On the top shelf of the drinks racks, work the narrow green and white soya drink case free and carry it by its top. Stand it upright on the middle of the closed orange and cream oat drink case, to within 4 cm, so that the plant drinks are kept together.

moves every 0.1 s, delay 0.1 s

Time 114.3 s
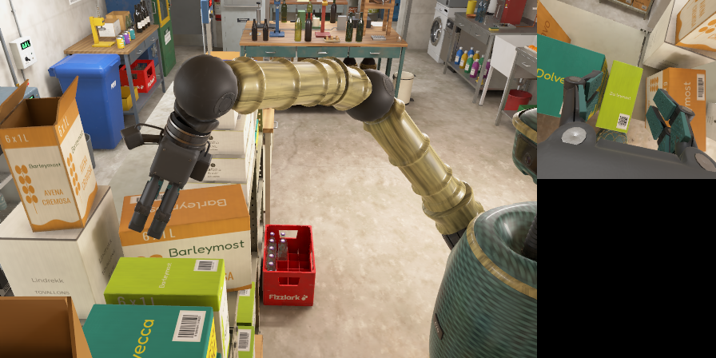C532 R456601392456590502504500600079e558585476

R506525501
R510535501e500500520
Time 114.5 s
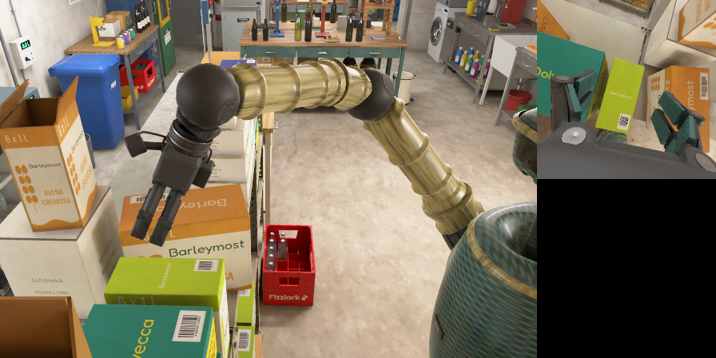C532 R457605392456590502504500600103e558585477

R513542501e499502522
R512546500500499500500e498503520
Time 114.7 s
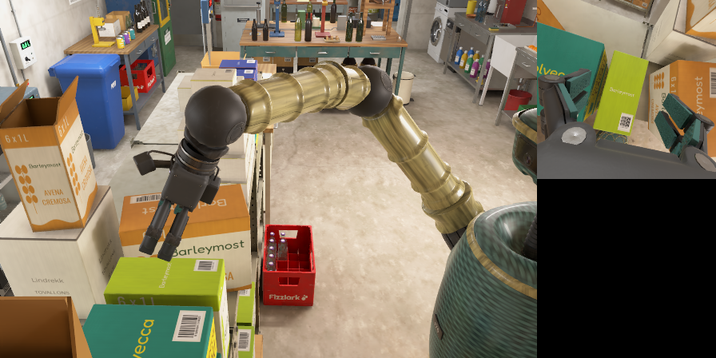C532 R460614392456590502504500600104e558584482

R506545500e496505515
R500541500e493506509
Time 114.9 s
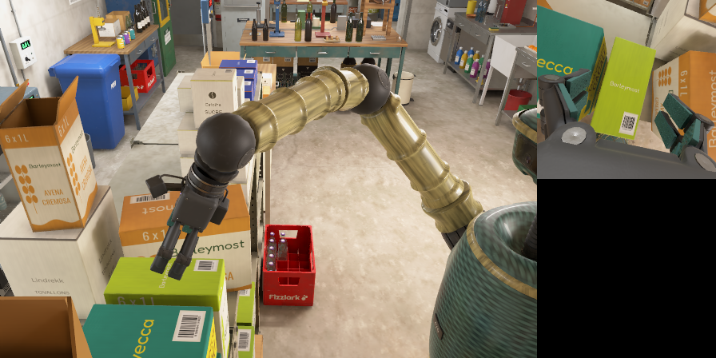C532 R462624392456590502503500600104e558585486

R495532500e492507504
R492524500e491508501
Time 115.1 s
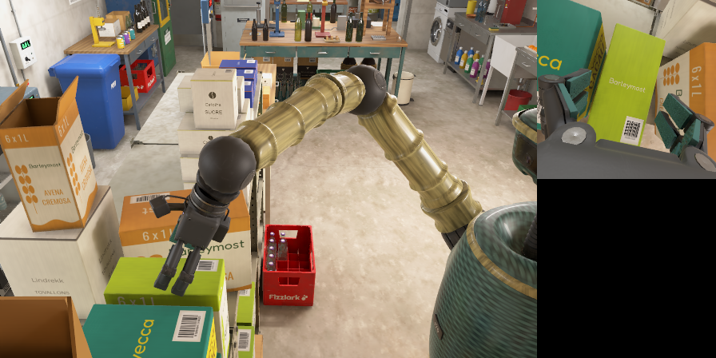C532 R461633392456590502503500600104e557586488

R491520500
R491518500
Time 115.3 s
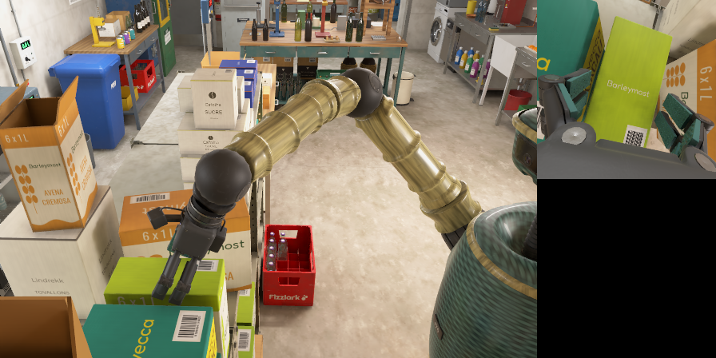C532 R459638392456590502503500600104e555588489

R492515500
R494512500
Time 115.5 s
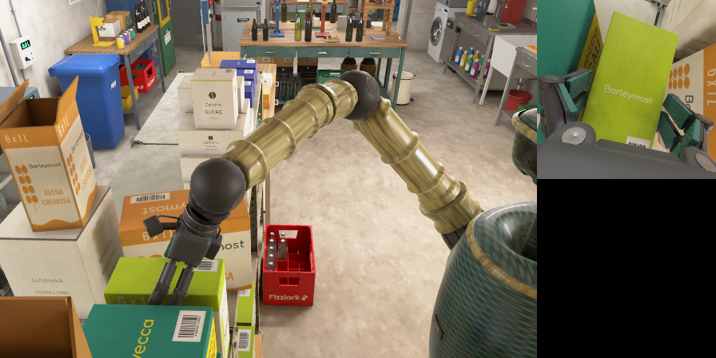C532 R457642392456590502503500600104e553589488

R498506500
R500501500
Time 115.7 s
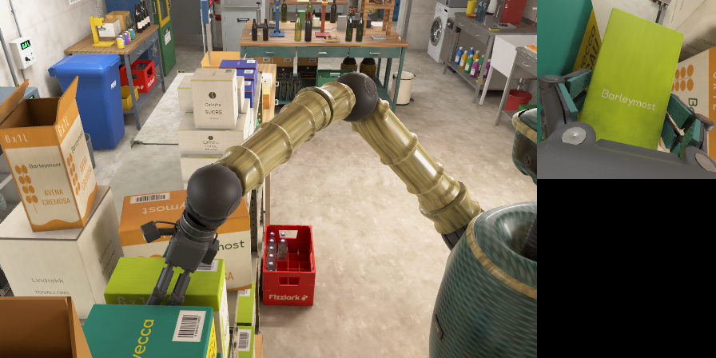C532 R456644392456590502503500600104e552590488

hold
hold
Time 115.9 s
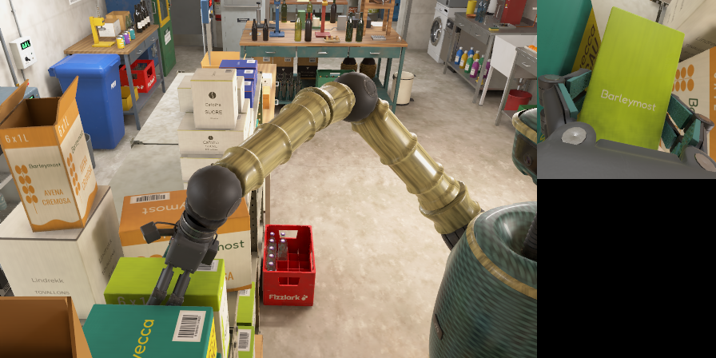C532 R456644392456590502503500600104e552590488

R500500499500500500475
hold
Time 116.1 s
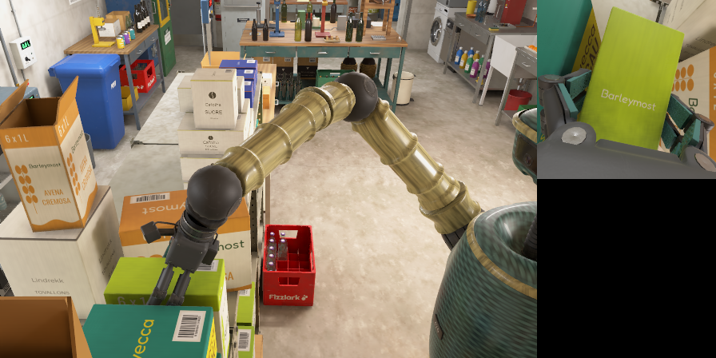C532 R456644392456590502503500600104e552590488

hold
hold
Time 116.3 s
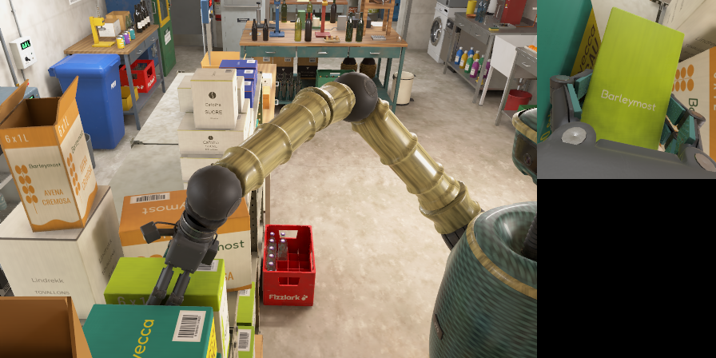C532 R456644392456590502503500600094e552590488

hold
R501495500
R501489500
R501477500e502498499
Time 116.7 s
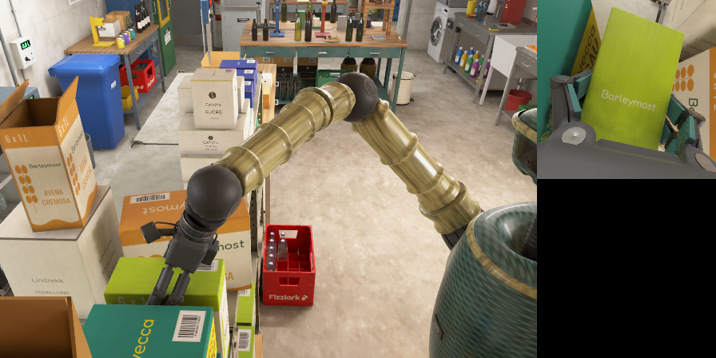C532 R456644392456590502503500600094e553590488

R501462500e503496497
R503445500e509490494
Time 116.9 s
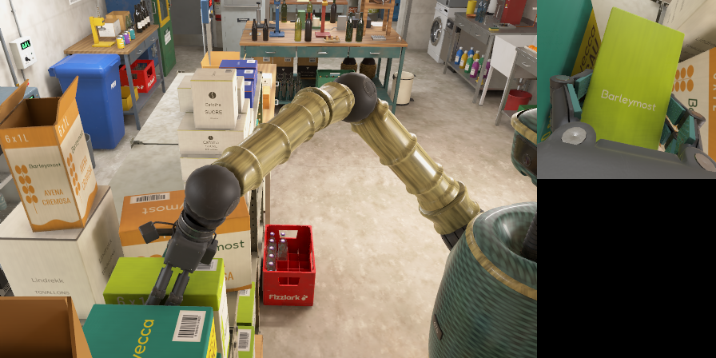C532 R455643392458591502503499600094e552591488

R508427499e513487492
R509425499e512488488
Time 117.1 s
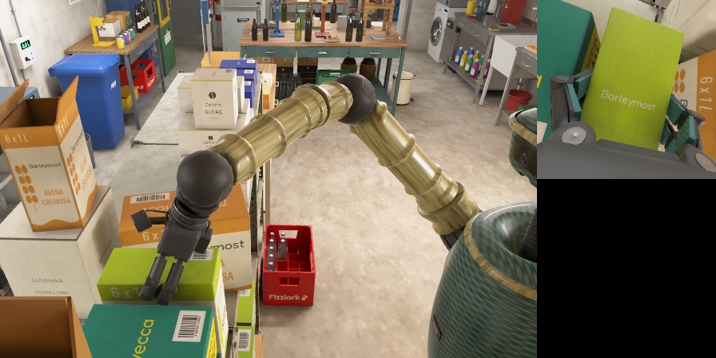C532 R454635392458591502503499600094e553590486

R506433499e511489486
R502440500e511490485
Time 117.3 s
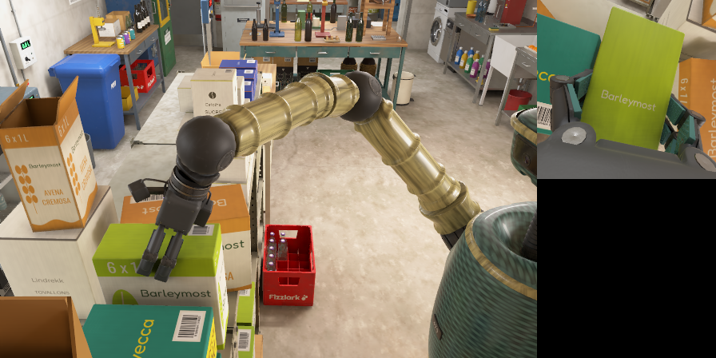C532 R456620392458591502503499600094e555588483

R502439501e511491482
R504438501e510494478
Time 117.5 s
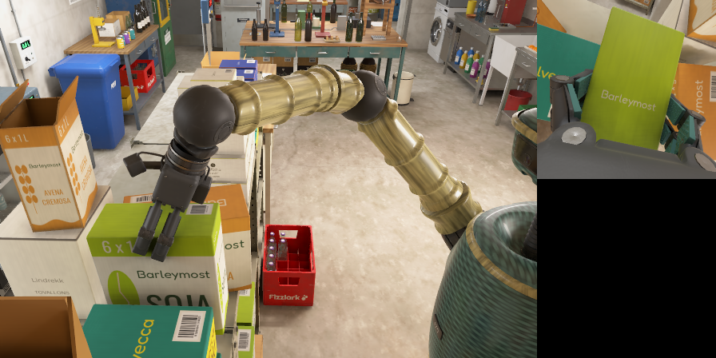C532 R455609392458591502503499600094e556586479

R507439500e509495475
R507446499e508496476
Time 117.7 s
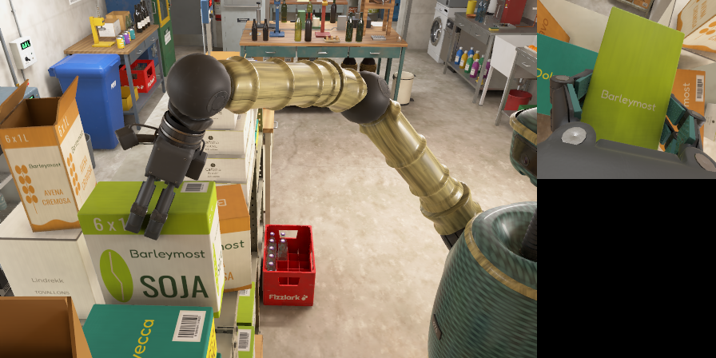C532 R455598393458591502503499600094e557586474

R505456499e507498479
R503468500e505499484
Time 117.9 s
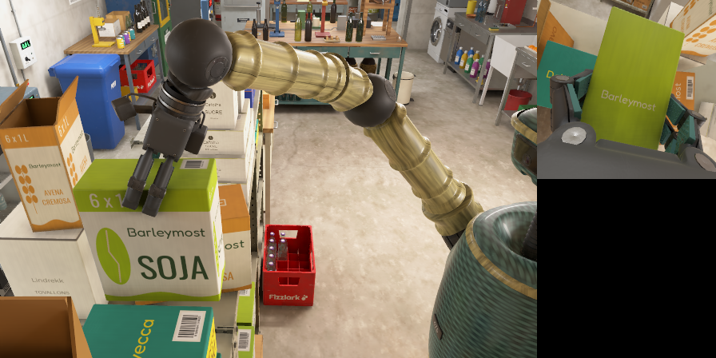C532 R456588392458591502503499600094e558585468

R503477501e505499490
R505484501e504499494
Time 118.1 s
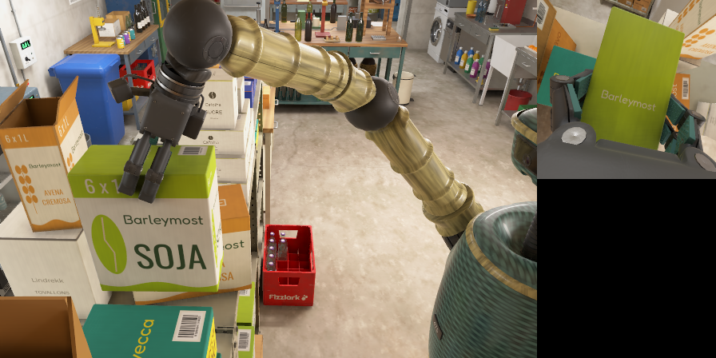C532 R455583392457590502503500600094e558585465

Re504499497
Re503499497
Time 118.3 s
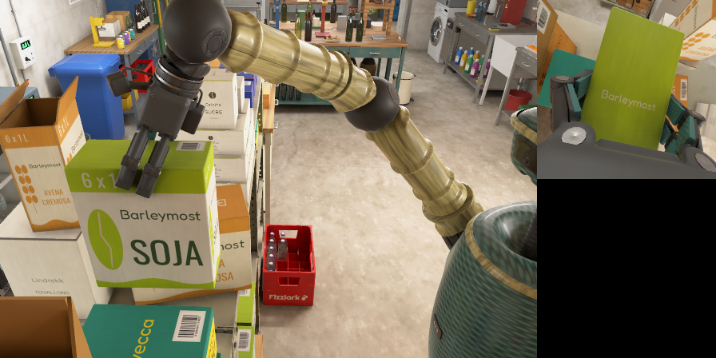C532 R455581392457590501503500600094e559585464

Re504499498
Re504499499
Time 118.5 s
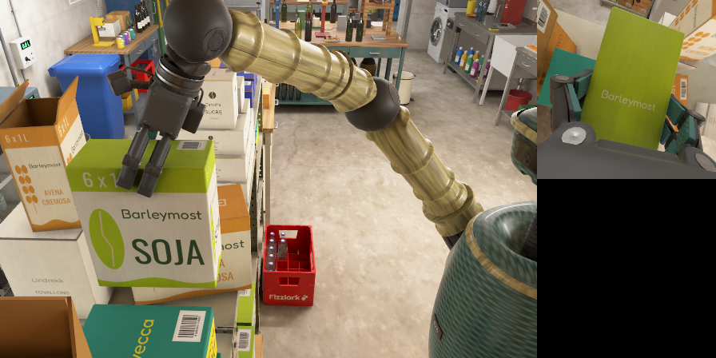C532 R455581392457590502503500600094e559585464

Re504499498
R506489502e504500498
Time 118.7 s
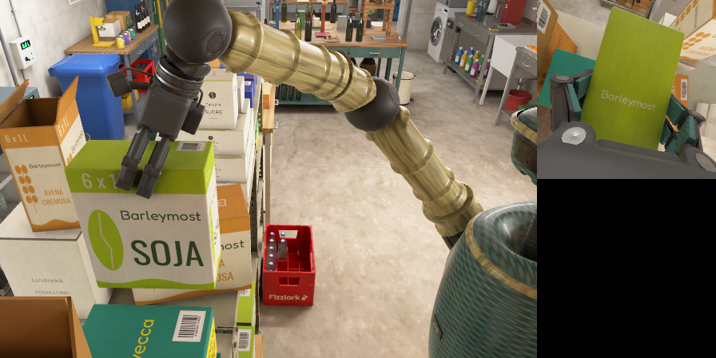C532 R455581392457590501503500600094e559585464

R506489505e504499502
R505489510500499500500e504498508
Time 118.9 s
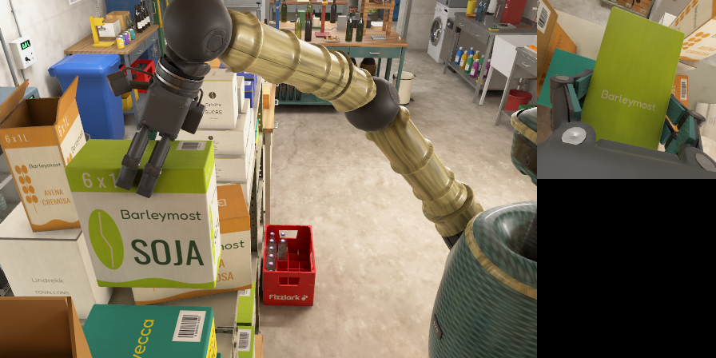C532 R455581392457590501503500600094e559585464

R505489521500497500500e505496518
R505489531500496501500e506496529
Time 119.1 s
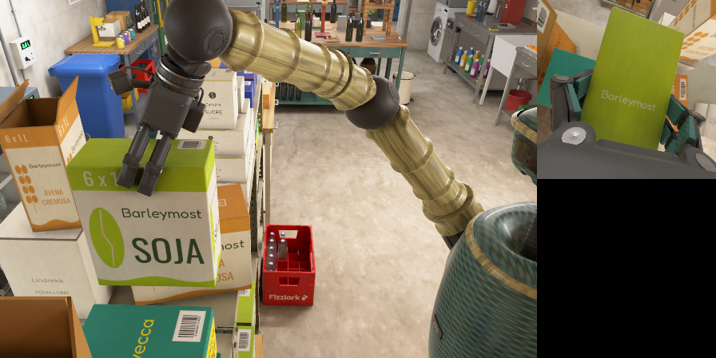C532 R455581394457590501502500600094e559584467

R505488542500496501500e506496537
R505488549500495499500e506497542
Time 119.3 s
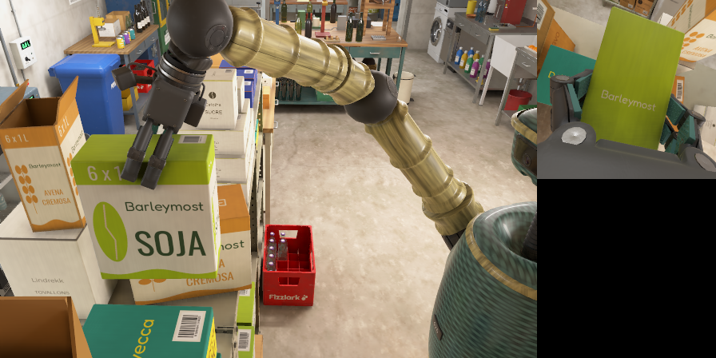C532 R455581400456590499499500600094e560584474

R504489551500494499500e506499543
R504490550500494500500e508500543
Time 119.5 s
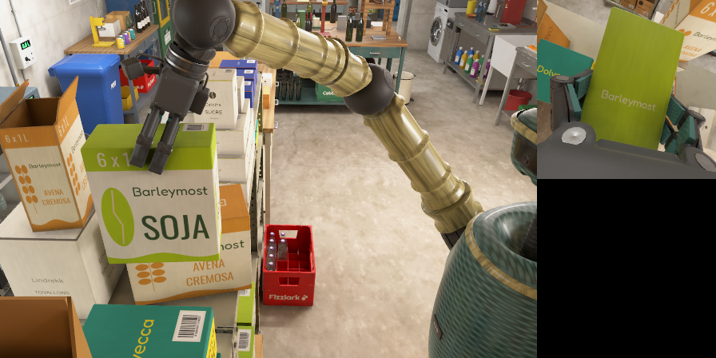C532 R455581411457590498495500600094e560583484

R504489549500494501500e508502542
R505488550500495500500e508504539
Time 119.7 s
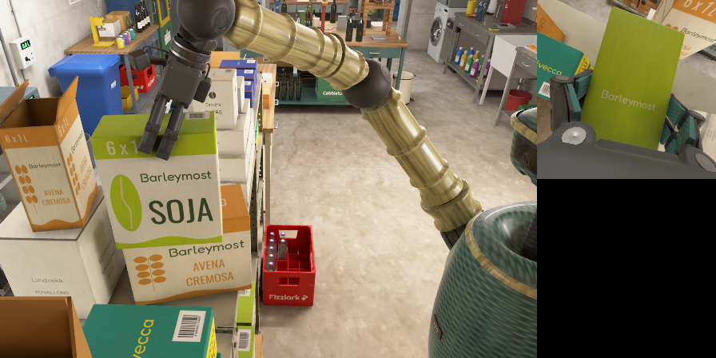C532 R454582422457590495489500599094e561583494

R505489549500496500500e509505537
R505492545500496500500e508505534
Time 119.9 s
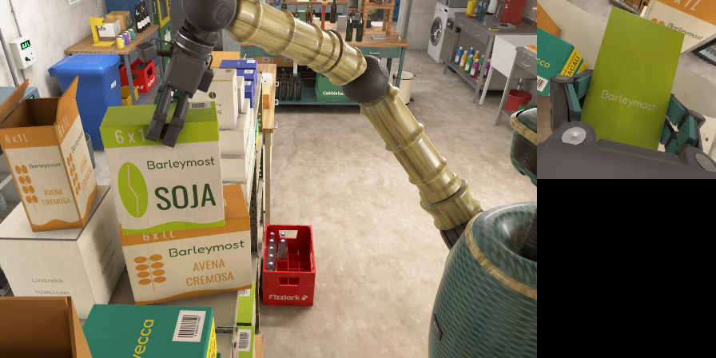C532 R454581433457590494485500599094e563584504

R505496536e507505529
R505500525499499500500e506505523
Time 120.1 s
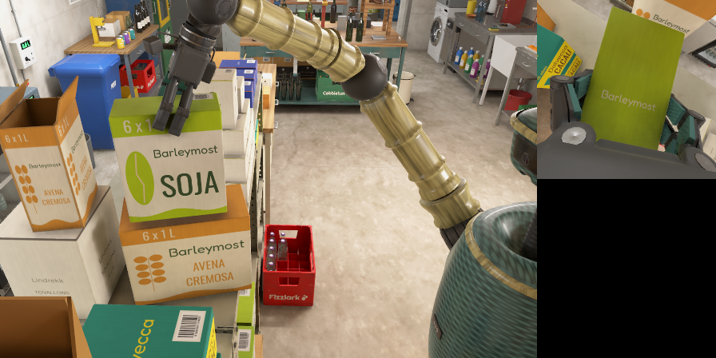C532 R454582444457590493481499598094e564586512

R505502511e506503515
R506502501e503502508
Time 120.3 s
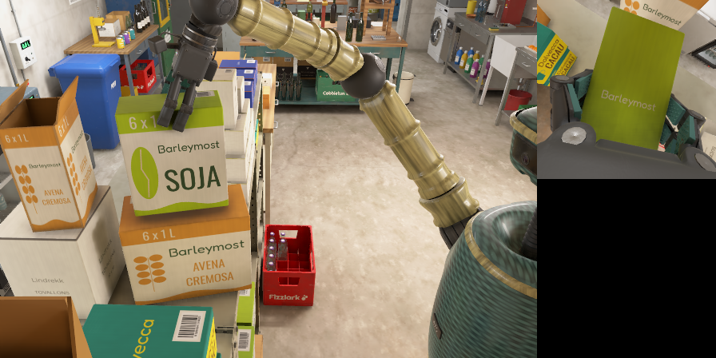C532 R454584451457590492480500598094e565587518

R507500497e502501504
R506497497e502500502
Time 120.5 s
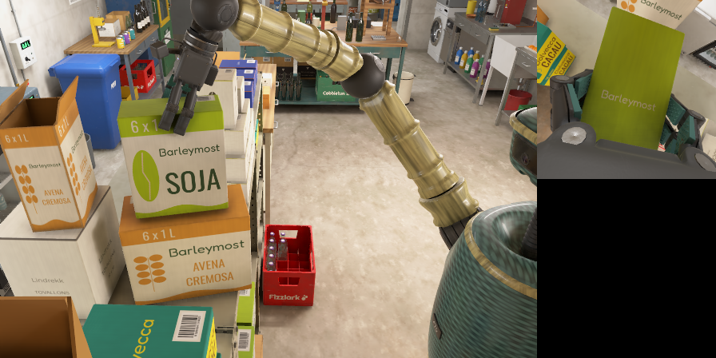C532 R454587452457590491480500598094e565588521

R506495499e502499501
Re502499500
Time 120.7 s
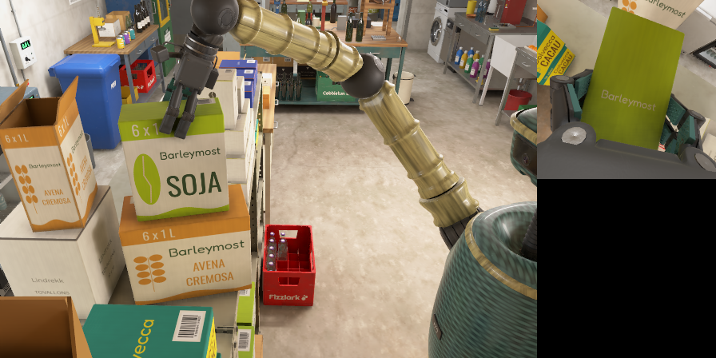C532 R454588451457590492480500598094e565588522

R505495499
hold
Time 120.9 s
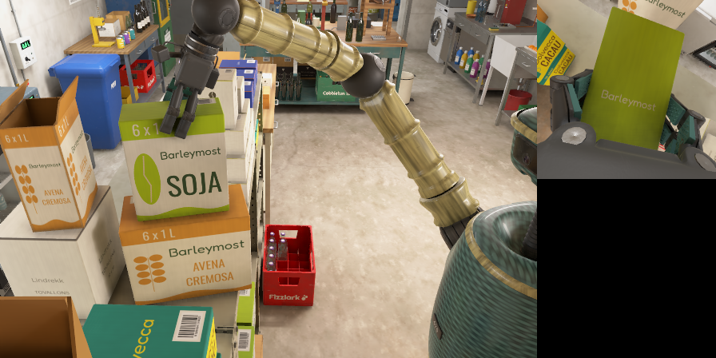C532 R454588451457590492480500598094e565588522

R503503498500500500518
hold
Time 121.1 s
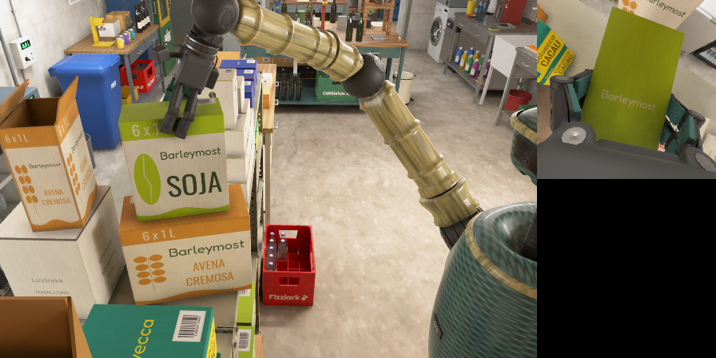C532 R454588451457590492480500598094e565588522

hold
hold
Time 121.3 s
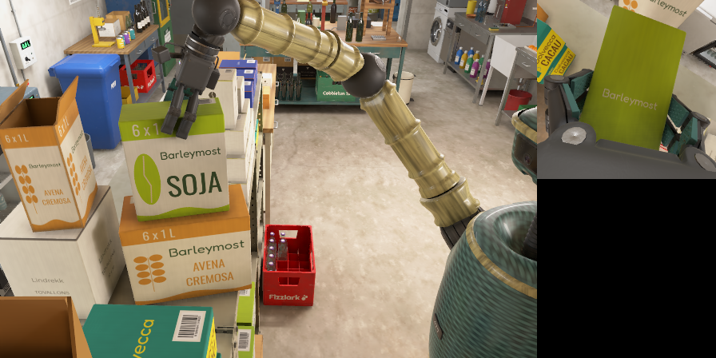C532 R455588451457590492480500598108e565588522

R498503500
R501497500
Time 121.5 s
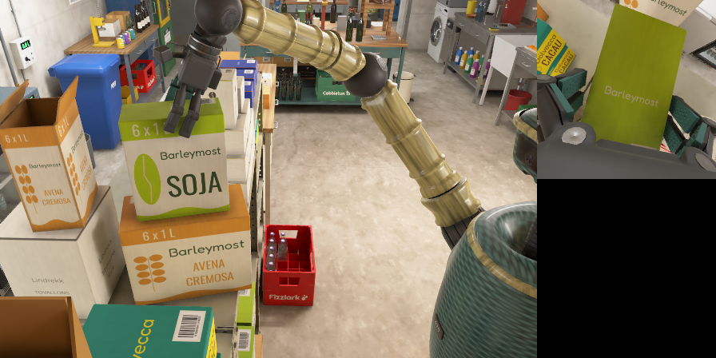C532 R455588451457590492480500598112e566588522

R506490500
R511479501
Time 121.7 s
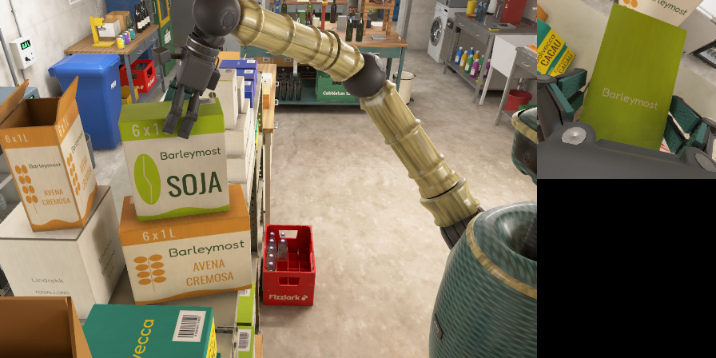C532 R455588451457590492480500598112e566588522

R515471502
R523467504
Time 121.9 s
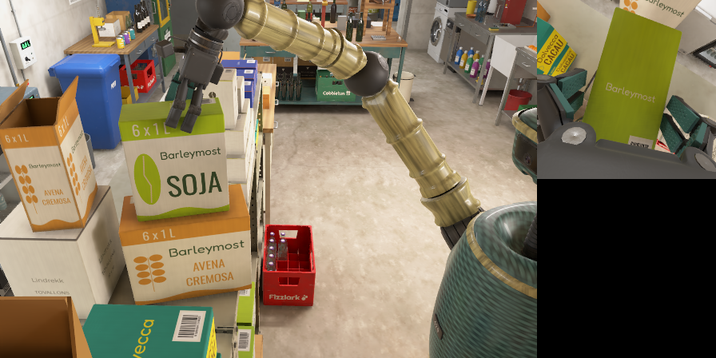C532 R457584452457590491480500598112e567587521

R531469505
R535476507e519492511
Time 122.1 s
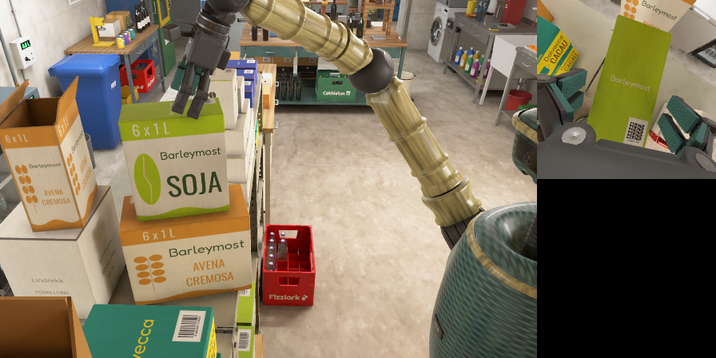C532 R462577452457590491480500598112e570584520

R533486507e517496515
R523494506
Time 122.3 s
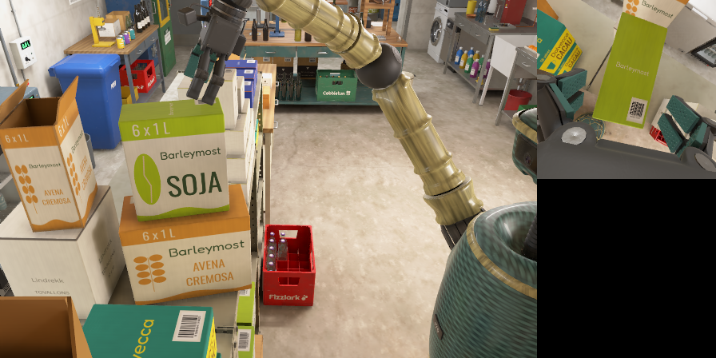C532 R470571454457590492480500598112e575582522

R513497503
R506499500
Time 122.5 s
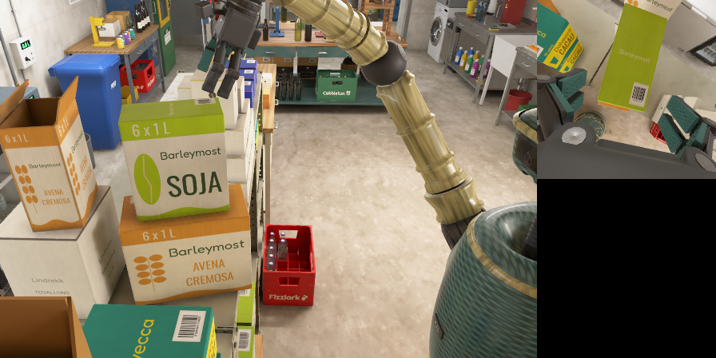C532 R475570456457590492480500598112e578581525

hold
hold
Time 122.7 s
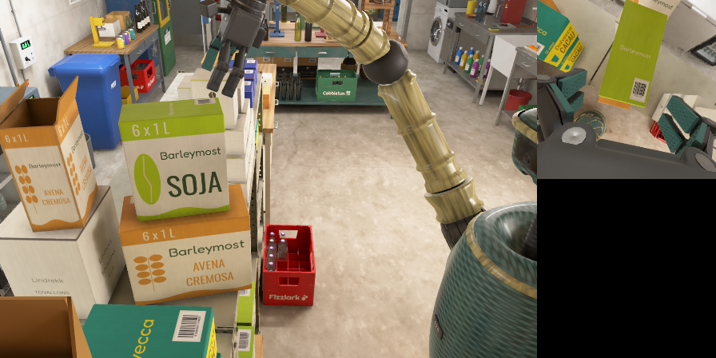C532 R477569456457590492480500598112e580581526

hold
hold
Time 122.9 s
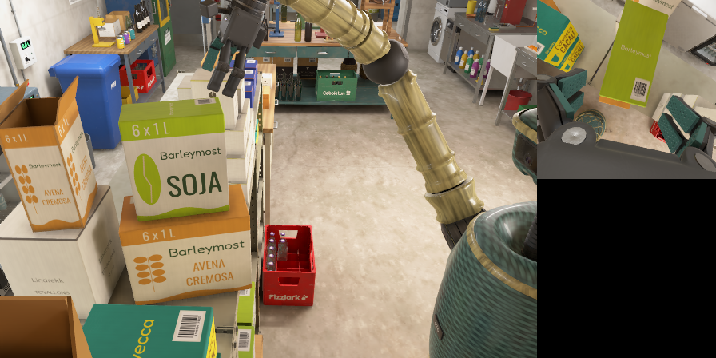C532 R477569456457590492480500598112e579581526

hold
hold
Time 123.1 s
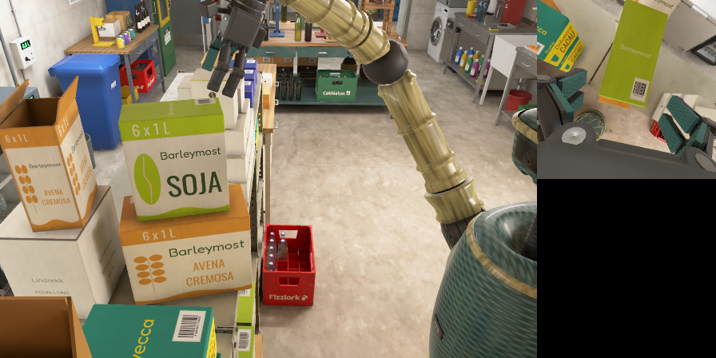C532 R477570456457590492480500598112e579581526

hold
hold
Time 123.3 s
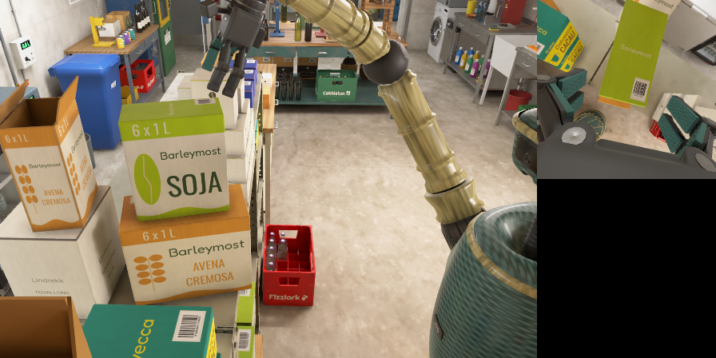C532 R477569456457590492480500598112e579581526

hold
hold
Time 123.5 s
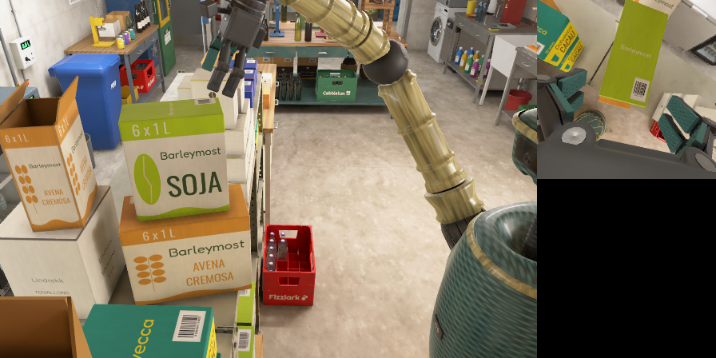C532 R477569456457590492480500598112e579581526

hold
hold
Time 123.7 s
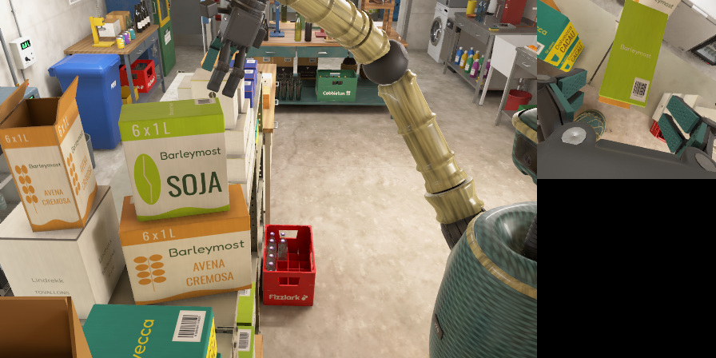C532 R477569456457590492480500598112e579581526

hold
hold
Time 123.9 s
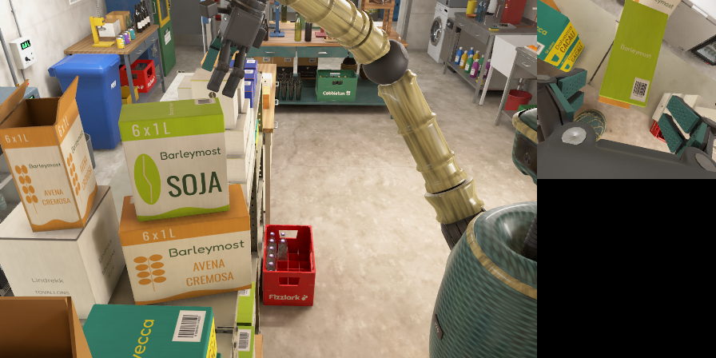C532 R477569456457590492480500598112e579581526

done
